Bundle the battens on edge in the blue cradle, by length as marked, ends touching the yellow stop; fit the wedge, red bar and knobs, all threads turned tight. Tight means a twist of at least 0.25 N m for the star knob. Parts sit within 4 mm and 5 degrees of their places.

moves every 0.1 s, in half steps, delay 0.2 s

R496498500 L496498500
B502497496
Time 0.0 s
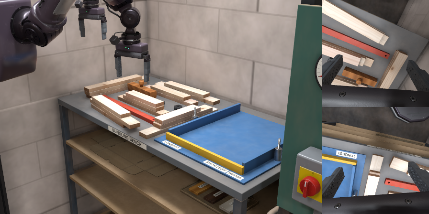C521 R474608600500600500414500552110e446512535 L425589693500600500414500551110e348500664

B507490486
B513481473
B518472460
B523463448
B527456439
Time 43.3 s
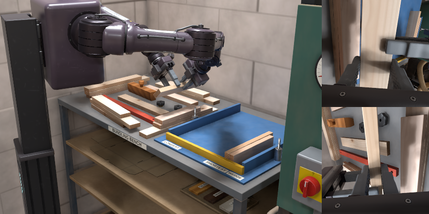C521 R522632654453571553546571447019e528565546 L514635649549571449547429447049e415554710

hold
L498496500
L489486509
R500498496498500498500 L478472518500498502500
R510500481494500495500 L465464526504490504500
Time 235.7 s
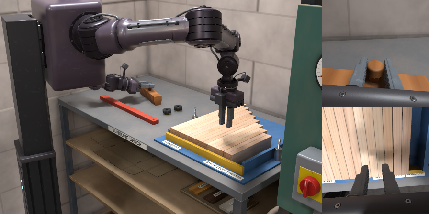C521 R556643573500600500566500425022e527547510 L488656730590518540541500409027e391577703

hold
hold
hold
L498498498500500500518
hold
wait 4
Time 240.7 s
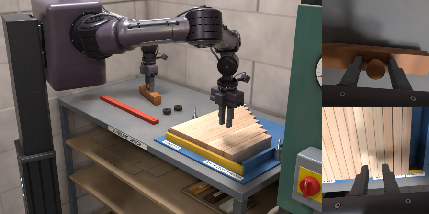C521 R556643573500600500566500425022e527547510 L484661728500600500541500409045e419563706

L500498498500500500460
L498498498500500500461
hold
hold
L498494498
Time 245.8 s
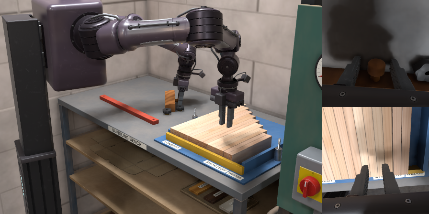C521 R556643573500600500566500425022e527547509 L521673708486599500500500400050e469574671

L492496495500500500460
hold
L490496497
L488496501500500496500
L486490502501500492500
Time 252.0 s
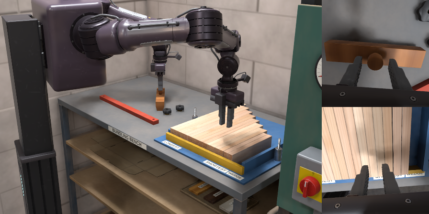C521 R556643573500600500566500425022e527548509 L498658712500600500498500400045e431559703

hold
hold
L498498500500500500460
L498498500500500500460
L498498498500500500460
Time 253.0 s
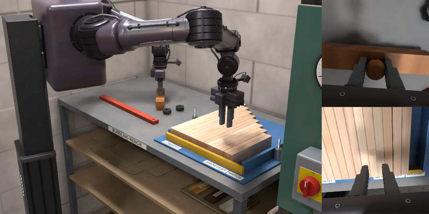C521 R556643573500600500566500425022e527548509 L498662712500600500498500400027e431560703

hold
L498488498
L498474498
L498464500
L496464500
L498474498
L498488496
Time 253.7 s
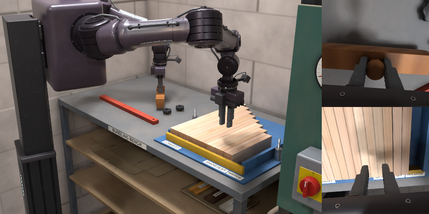C521 R556643573500600500566500425022e527548509 L498657712500600500498500400027e430557704

hold
hold
hold
hold
hold
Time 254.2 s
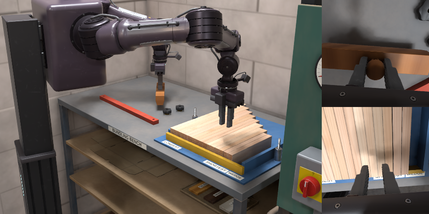C521 R556643573500600500566500425022e527548509 L498655712500600500498500400027e430557704

L496496500
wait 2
L498476498
L498450498
L498426496e496462500
L501414490e503444494
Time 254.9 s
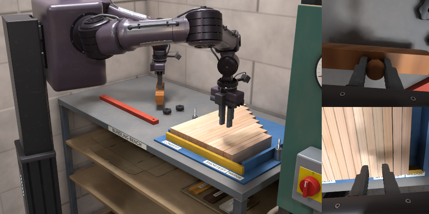C521 R556643573500600500566500425022e527548509 L498651712500600500498500400027e428555704

L520422468500504500500e522446486
L537444442500510500500e545462479
L551470425502512500500e557480474
L557488418500512500500e564484469
L558498414500512500500e571484462
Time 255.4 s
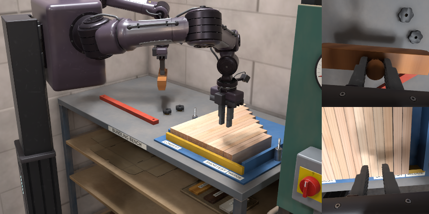C521 R556643573500600500566500425022e527548509 L504633704500600500493500400027e434543701

R494498495 L556498416500514500500e571490458
R480498484 L556496416500514498500e569500455
R463498472 L556496414500512498500e570504449
R443498455 L554496415500512500500e569504443
R428498442 L556496416500514500500
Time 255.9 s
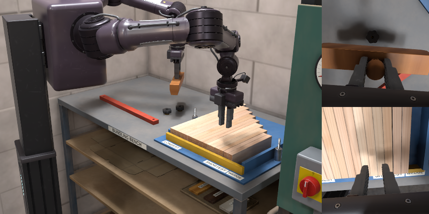C521 R553643571500600500566500425022e526548505 L521633681500600500481500402027e452541690

R423498435 L556496416500514498500
R419498435 L555498418500512498500
R420498439 L553498421500512500500
R428498446 L548496429500512500500
R444498458 L534498445498508498500
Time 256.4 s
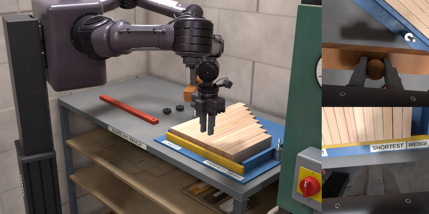C521 R534643554501600500566500425022e514551484 L537633657500600500469500405027e469543671

R461498471 L522498466498506498500
R479498490 L510496487
hold
L496498504
hold
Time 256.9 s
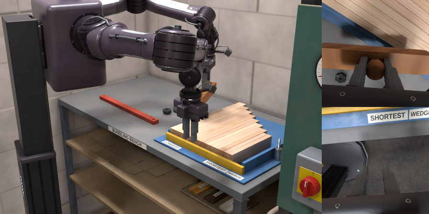C521 R523643545501600500566500425022e508554477 L545633646500600500463500407027e474544662

hold
R496498498
hold
L494498501
L494498503
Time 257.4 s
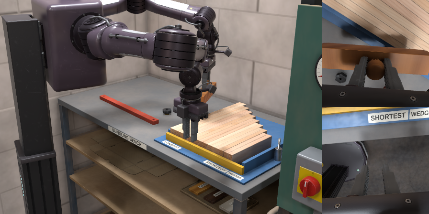C521 R523643545500600500566500425022e508554477 L546633646500600500463500407027e474544662

hold
hold
hold
B501498495
B503493481
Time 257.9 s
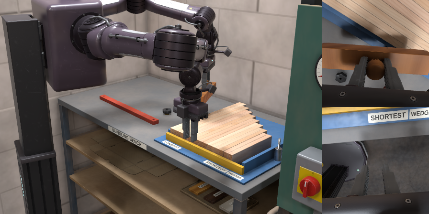C521 R523643545500600500566500425022e508554477 L545633647500600500463500407027e474544663

B505486463
L499498494502500500500 B506481450
B507479445
B507480448
B505485459
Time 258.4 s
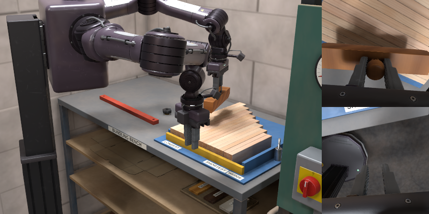C521 R524643524500600500554500416022e498554459 L560634621500600500450500413027e492544647

B502492478
B501497489
B504495483
B507489465
B510484450
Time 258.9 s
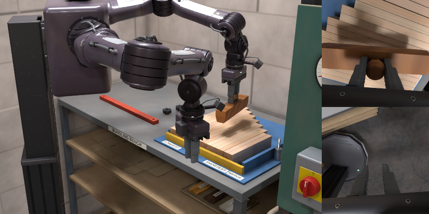C521 R521642511501600500546499411022e491554447 L567633604501600499442500419027e503544636

L502498480 B511481444
B511482446
B509485457
R493494511 B506492474
hold
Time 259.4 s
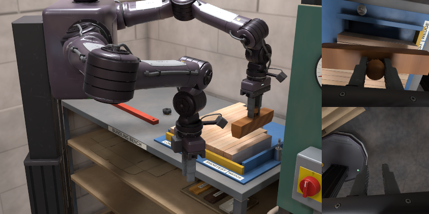C521 R517644482500600501527501404022e473554428 L580634564500600501427501432027e522544610

hold
hold
hold
hold
hold
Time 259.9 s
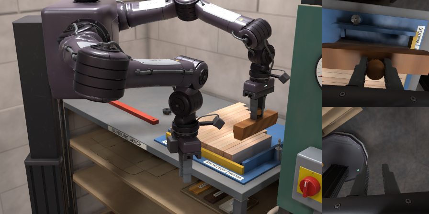C521 R516643483500600500526500404022e472554428 L580633565500600499426500432027e523544610

hold
hold
hold
hold
L497514494500502500500
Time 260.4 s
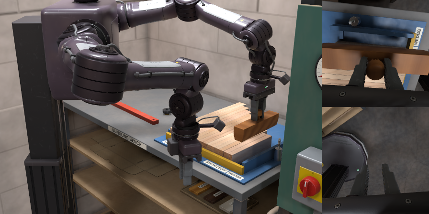C521 R516643482500600500526500403022e472554427 L581633564500600500426500433027e523544609

L497532488500504500500
L497538492
L498534500
L498520504
hold
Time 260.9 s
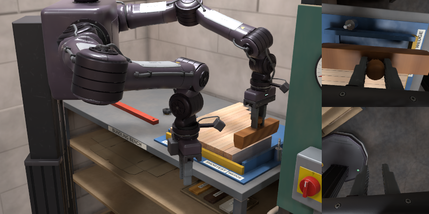C521 R516643482500600500526500403022e472554427 L581641561500600500425500434027e524549606

hold
hold
L496512502
L498530502500502500500
L498536504
